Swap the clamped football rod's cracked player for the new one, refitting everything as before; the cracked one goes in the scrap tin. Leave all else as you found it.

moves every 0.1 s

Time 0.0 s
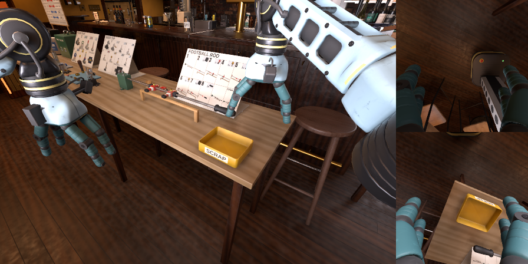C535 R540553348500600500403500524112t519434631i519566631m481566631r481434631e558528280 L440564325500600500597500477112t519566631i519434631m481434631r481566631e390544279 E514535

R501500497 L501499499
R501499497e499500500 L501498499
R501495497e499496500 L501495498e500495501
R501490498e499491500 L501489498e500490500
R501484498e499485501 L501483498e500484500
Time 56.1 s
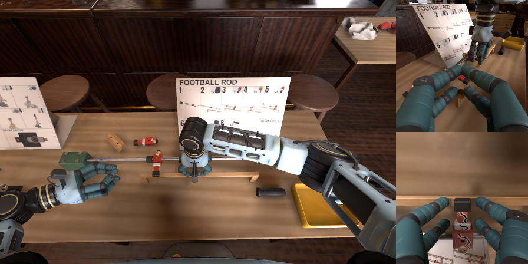C555 R502652317500600500400500498034t519475631i519526631m481525631r481474631e574591291 L442627303582526551553500415000t519505631i519494631m481487631r481510631e420604201 E500554

Rt500505500i500495500m500494500r500505500
Rt500505500i500495500m500494500r500505500
Rt500505500i500495500m500494500r500505500
Rt500505500i500495500m500494500r500505500
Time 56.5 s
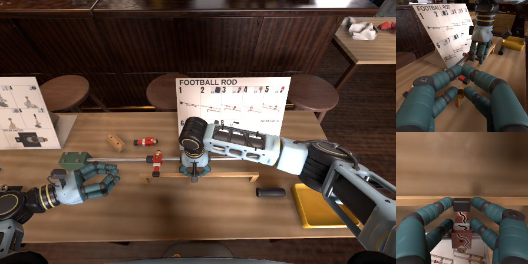C555 R502652317500600500400500498025t519480631i519521631m481520631r481479631e574591291 L442627303582526551553500415000t519505631i519494631m481487631r481510631e420604201 E500554

Rt500505500i500495500m500494500r500505500
Rt500501500i500495500m500499500r500499500
Rt500505498i500493498m500491497r500507498
Rt500513495i500481492m500479491r500520492
R505500499500501500500t500521491i500471485m500469484r500531485
R512500499500502500500t500521490i500470483m500468482r500532483
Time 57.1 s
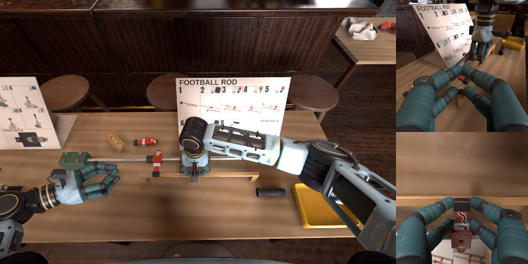C555 R502652317500600500400500498018t519483631i519517631m481517631r481481631e574591291 L442627303582526551553500415000t519505631i519494631m481487631r481510631e420604201 E500554

R525499499i500470484r500531484
R540499500e535494494
R554499500500501500500
R563500500
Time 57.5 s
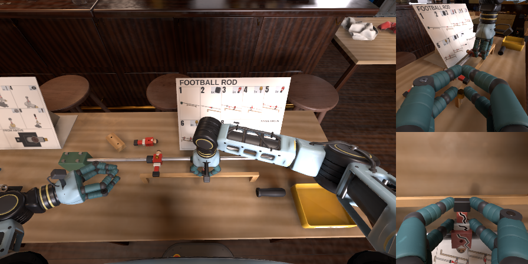C555 R513652318500600500400500500017t519484630i519517631m481517631r481481631e584590289 L443627303582526551553500415000t519505631i519494631m481487631r481510631e420604201 E500554

R568500500
R569500500
R569499500
R569499500
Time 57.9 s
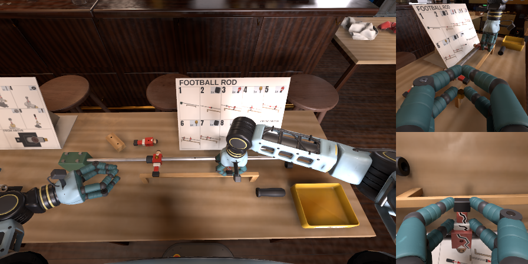C555 R535652318500600500400500500017t519484630i519517631m481517631r481482631e602586282 L442627303582526551553500415000t519505631i519494631m481487631r481510631e420604202 E500554

R569499500
R569499500
R569499500
R569499500
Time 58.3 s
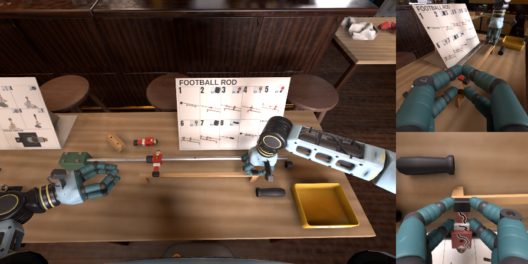C555 R558652318500600500400500500017t519484630i519517631m481517631r481482631e616579271 L442627303582526551553500415000t519505631i519494631m481487631r481510631e420604202 E500554

R569499500
R569499500
R569499500
R569499500
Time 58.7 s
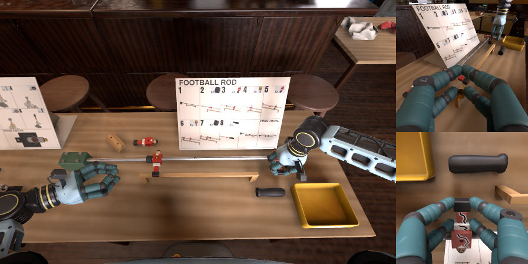C555 R581652319500600500400500500017t519484630i519517631m481517631r481482631e624571261 L442627303582526551553500415000t519505631i519494631m481487631r481510631e420604202 E500554

R566500495
R560499486
R549499470
R537499454
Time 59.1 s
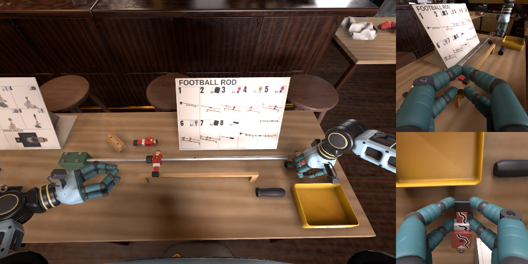C555 R601653315500600500400500500017t519484630i519517631m481517631r481481631e629564252 L442627303582526551553500415000t519505631i519494631m481487631r481510631e419604202 E500554

R526500444
R519500439500499500500
R515500443
R512500451 L499500500
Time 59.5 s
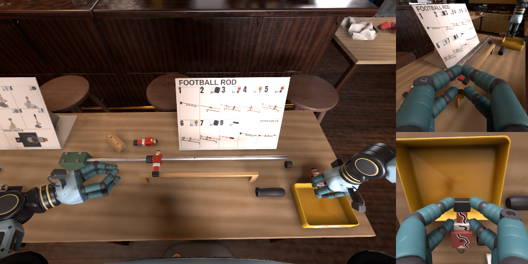C555 R609653297500600501400500499017t519484630i519517631m481517631r481482631e632552240 L442627303582526551553500415000t519505631i519494631m481487631r481510631e419604202 E500554

R509500463
R507500473e499487485
R505499482
R503499488
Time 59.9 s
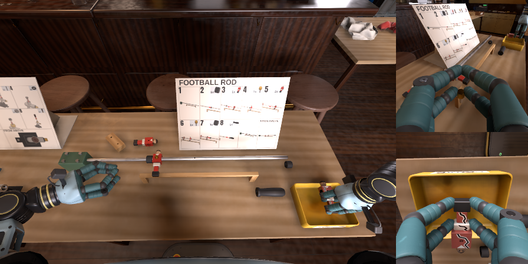C555 R612653286500600500400500499017t519484630i519517631m481517631r481481631e632545234 L442627303582526551553500415000t519505631i519494631m481487631r481510631e419604202 E500554

R501500492
hold
hold
hold
hold
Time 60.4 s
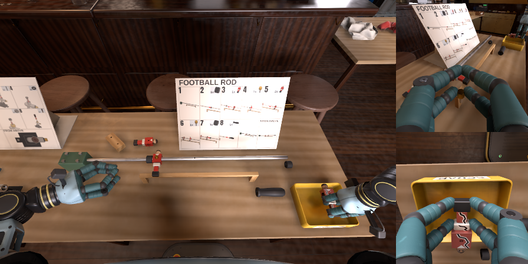C555 R613653285500600500400500499017t519484630i519517631m481517631r481481631e632545233 L442627303582526551553500415000t519505631i519494631m481487631r481510631e419604202 E500554

hold
R499499499
R498499500
hold
hold
Rt500519491i500470483
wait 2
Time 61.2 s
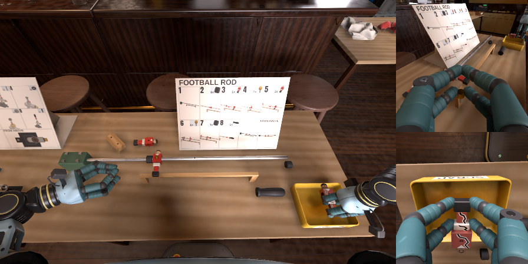C555 R612653285500600500400500499017t519483630i519517631m481517631r481481631e632545233 L442627303582526551553500415000t519505631i519494631m481487631r481510631e419604202 E500554

R500506499500499500500
R501514499
R501525499
R501531500
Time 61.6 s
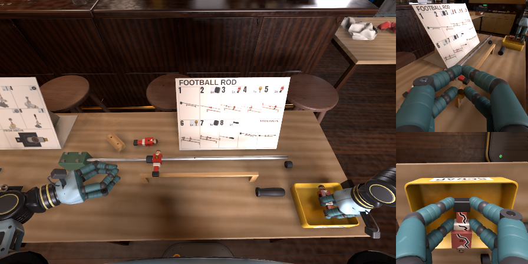C555 R613658285500600500400500498017t519483630i519517631m481517631r481481631e632547235 L442627303582526551553500415000t519505631i519494631m481487631r481510631e419604202 E500554

R500530499
R500523500
R500516499
R499510499
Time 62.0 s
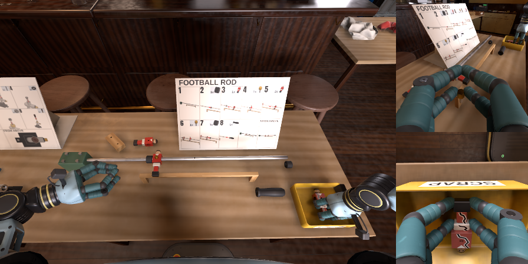C555 R613666285500600500400500498017t519483630i519517631m481517631r481481631e632553239 L442627303582526551553500415000t519505631i519494631m481487631r481510631e419604202 E500554

R499505499
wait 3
Rt500510496i500484493m500483493r500517493
Rt500501500i500501500m500501500r500501500
Rt500498500i500502500m500502500r500498500
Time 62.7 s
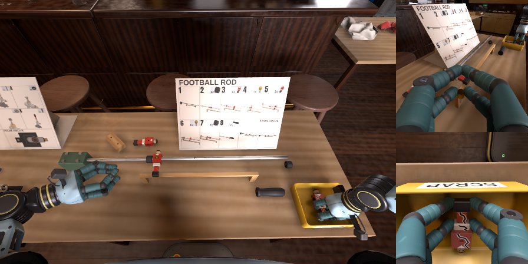C555 R613667285500600500400500498019t519483630i519518631m481518631r481481631e632553239 L442627303582526551553500415000t519505631i519494631m481487631r481510631e419604202 E500554

Rt500496500i500504500m500504500r500496500
Rt500490500i500508500m500509500r500491500
Rt500490500i500509500m500510499r500490500
Rt500493501i500507500m500507500r500494500
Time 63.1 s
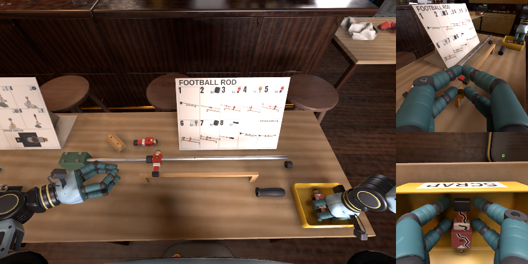C555 R613667285500600500400500498034t519475631i519525631m481526631r481474631e632553239 L442627303582526551553500415000t519505631i519494631m481487631r481510631e419604202 E500554

Ri500503500m500503500r500498500
R500496499
R500488499
R500474500
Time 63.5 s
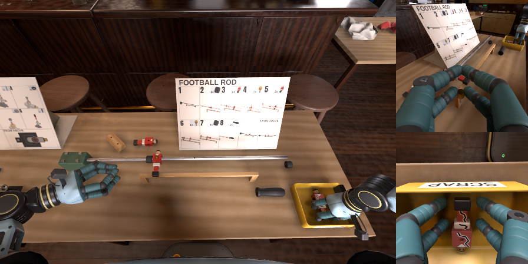C555 R613667285500600500400500498040t519472631i519528631m481529631r481471631e632553239 L442627303582526551553500415000t519505631i519494631m481487631r481510631e419604202 E500554

R499457500
R495446502500503500500
R488443505500508500500
R478453511500518500500
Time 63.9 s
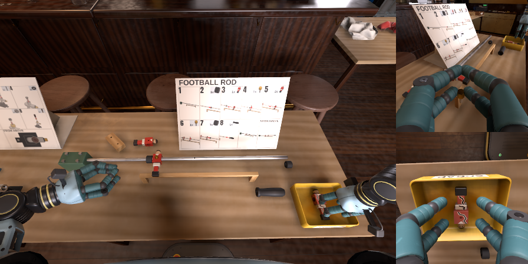C555 R612650286500600500400500502040t519472631i519528631m481529631r481472631e632543233 L442627303582526551553500415000t519505631i519494631m481487631r481510631e419604202 E500554

R466470518500528500500
R457485524500536500500
R451493527499540501500
R449496528500542501500
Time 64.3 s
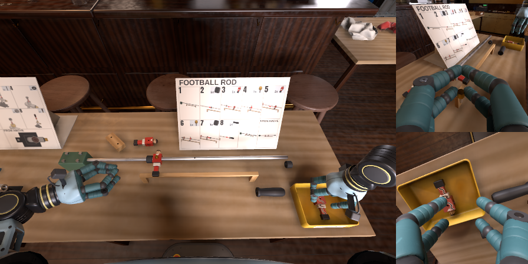C555 R599643292501600500407501537040t519472631i519528631m481529631r481472631e632547237 L442627303582526551553500415000t519505631i519494631m481487631r481510631e419604202 E500554

R449496528500543501500
R449496528500543500500
R449496528500543500500
R449496528501543500500e485536543
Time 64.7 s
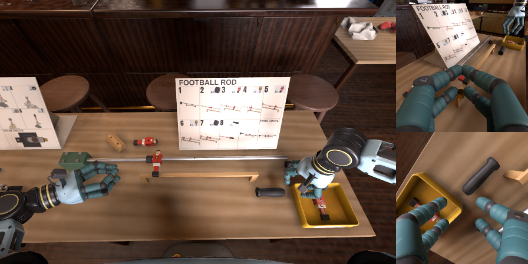C555 R582642302500600499436501577040t519472631i519528631m481529631r481472631e631560249 L442627303582526551553500415000t519505631i519494631m481487631r481510631e419604202 E500554

R449496528501543500500e481533544
R449496528501543500500
R449496527500543500500
R449496527501543500500
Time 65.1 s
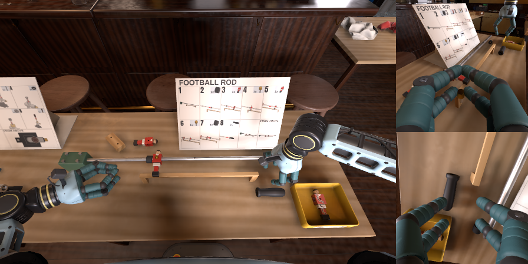C555 R566641311501600499481501598040t519472631i519528631m481529631r481472631e623571264 L442627303582526551553500415000t519505631i519494631m481487631r481510631e419604202 E500554

R450496527501542500500
R454496525501539500500
R461497520501533501500
R470497515501526500500
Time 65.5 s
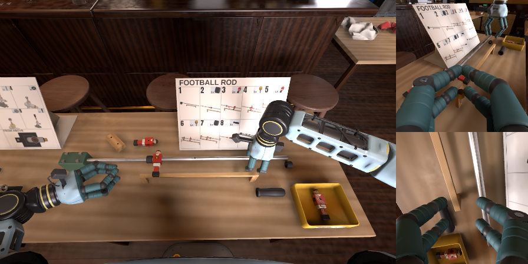C555 R550640320501600499526501597040t519472631i519528631m481529631r481472631e612580276 L442627303582526551553500415000t519505631i519494631m481487631r481510631e420604202 E500554

R479498510501518500500
R486498507501512500500
R491499504501508501500
R495499503
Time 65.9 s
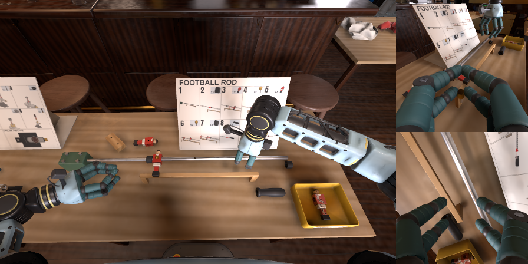C555 R545639323501600500542500591040t519472631i519528631m481529631r481472631e607582280 L442627303582526551553500415000t519505631i519494631m481487631r481510631e420604202 E500554

hold
R500500500500501500500
hold
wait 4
R501500498
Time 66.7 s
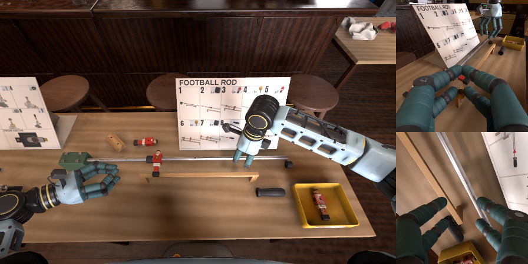C555 R544639324500600500544500590040t519472631i519528631m481529631r481472631e606583280 L442627303582526551553500415000t519505631i519494631m481487631r481510631e420604202 E500554

hold
hold
hold
B500500501
B501504507
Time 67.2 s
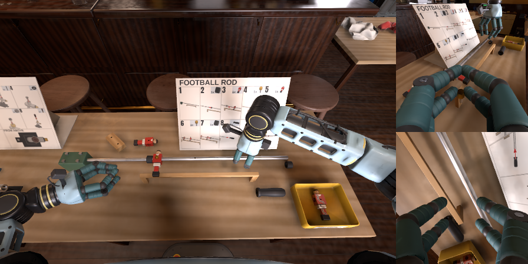C555 R544639324500600500544500590040t519472631i519528631m481529631r481472631e607583280 L442627303582526551553500415000t519505631i519494631m481487631r481510631e420604202 E500554

B502510520
B504516534
B505522547
B506528558
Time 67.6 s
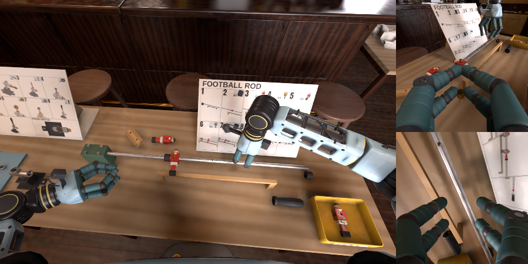C555 R543639324500600500544500590040t519472631i519528631m481529631r481472631e608583277 L442627303582527551553500415000t519505631i519494631m481487631r481510631e420604203 E500554

B507532566
B507534571
B507535573
B507534572
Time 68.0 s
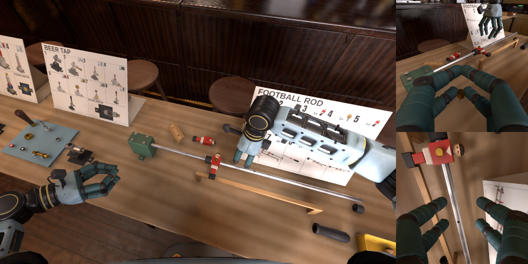C555 R544639323500600500544500590040t519472631i519528631m481529631r481472631e610583276 L442627302582526551553500415000t519505631i519494631m481487631r481510631e421604203 E500554

B507532568
B506529561
B505525551
B504519538
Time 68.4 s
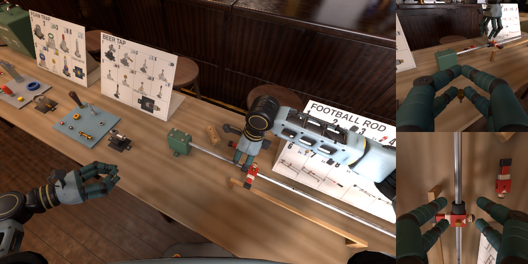C555 R544639323500600500544500590040t519472631i519528631m481529631r481472631e610583278 L443627302582526551553500415000t519505631i519494631m481487631r481510631e422604202 E500554

B503512525
B501505511
hold
hold
